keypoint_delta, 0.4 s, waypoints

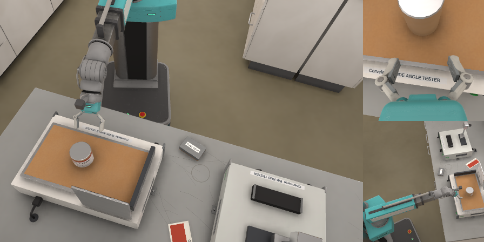R -228 857 481, -7 69 -72, -100 0 10, 70. Camera 1010, 8 85 53, 100 -10 0

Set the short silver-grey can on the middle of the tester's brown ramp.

R500500502500498499500499499
